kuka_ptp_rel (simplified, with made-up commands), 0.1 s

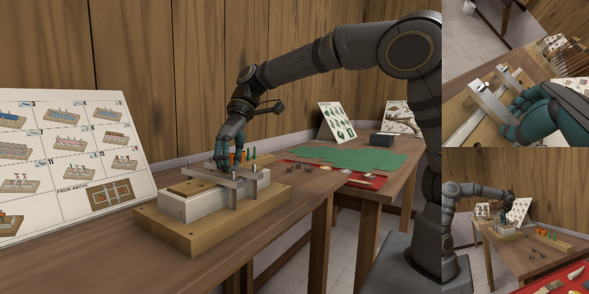R joints 124 -24 122 91 57 83 -102, 445 179 93, -1 -1 -100, -2 100 -1, 19, tips 13 23 104, 20 54 105, 6 54 106. Torso joints 417. Base. Camera 90 598 238, 66 -72 -18, -74 -67 -1

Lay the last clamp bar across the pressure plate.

PTP_REL {A1 -0.02, A2 0.17, A3 -0.21, A4 -0.69, A5 -0.19, A6 0.59, A7 0.55}
GRIP(23.0)
SET_thumb({thumb_x -0.1, thumb_y -1.3, thumb_z 0.0})
SET_index({index_x 0.2, index_y 2.1, index_z 0.0})
